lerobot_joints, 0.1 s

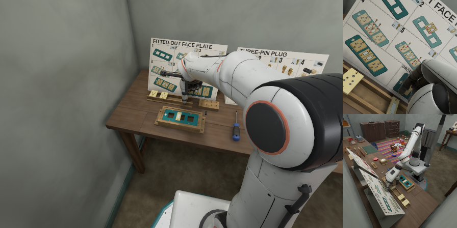R joints -24 11 107 -39 37 37, 641 213 57, 0 0 -100, 100 -4 0, 43, tips 21 22 177, 21 111 178, 9 62 105, -14 57 94, -31 56 84. Torso joints 342. Base. Camera 18 172 606, 65 13 -75, 20 -98 0
{"j1.pos": -23.6, "j2.pos": 10.7, "j3.pos": 106.6, "j4.pos": -38.9, "j5.pos": 36.9, "j6.pos": 37.4, "grip.pos": 32, "thumb_x.pos": 21.4, "thumb_y.pos": 21.6, "thumb_z.pos": 176.6, "index_x.pos": 21.4, "index_y.pos": 111.1, "index_z.pos": 177.8, "middle_x.pos": 9.0, "middle_y.pos": 61.6, "middle_z.pos": 105.3, "ring_x.pos": -14.1, "ring_y.pos": 57.1, "ring_z.pos": 93.9, "little_x.pos": -30.6, "little_y.pos": 55.8, "little_z.pos": 84.4, "t1.pos": 341.7, "forward.pos": 0.0, "left.pos": 0.0, "turn_left.pos": 0.0}

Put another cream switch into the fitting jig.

{"j1.pos": -23.8, "j2.pos": 11.2, "j3.pos": 107.8, "j4.pos": -40.5, "j5.pos": 34.9, "j6.pos": 40.4, "grip.pos": 32, "thumb_x.pos": 21.3, "thumb_y.pos": 21.1, "thumb_z.pos": 176.6, "index_x.pos": 21.4, "index_y.pos": 111.3, "index_z.pos": 177.9, "middle_x.pos": 9.0, "middle_y.pos": 61.4, "middle_z.pos": 104.8, "ring_x.pos": -14.2, "ring_y.pos": 57.6, "ring_z.pos": 93.5, "little_x.pos": -29.6, "little_y.pos": 55.3, "little_z.pos": 83.5, "t1.pos": 341.8, "forward.pos": 0.1, "left.pos": 0.0, "turn_left.pos": 0.0}
